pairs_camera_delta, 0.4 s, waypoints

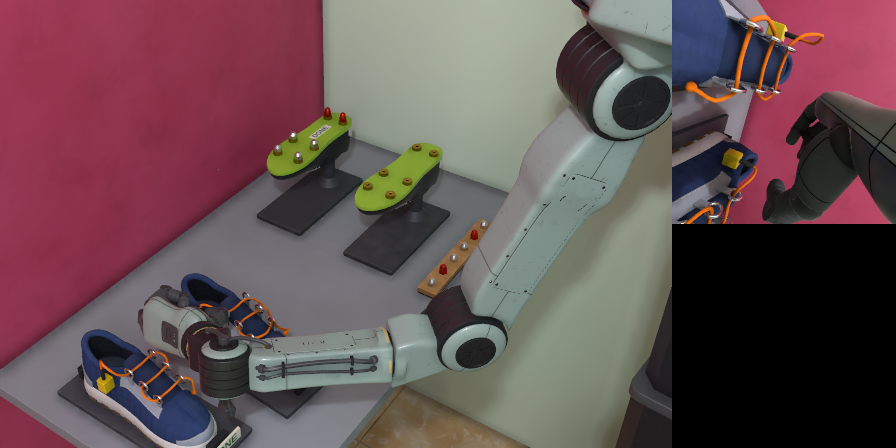R -242 140 1411, 15 -29 95, -99 -10 12, 34, tips 20 19 135, 21 93 136, 8 53 89, -13 48 80. Base. Camera 1928, -1 -79 -61

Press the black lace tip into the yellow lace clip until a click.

position x=-6 y=-29 z=-65 rotation rx=-14.2 ry=-0.9 rz=+1.7 grip=+4 thumb thumb_x=-2 thumb_y=-3 thumb_z=+3 index index_x=-1 index_y=+2 index_z=+3 middle middle_x=+0 middle_y=+0 middle_z=+0 ring ring_x=+0 ring_y=+0 ring_z=+0 | base forward=+0 left=+0 turn_left=+0.0
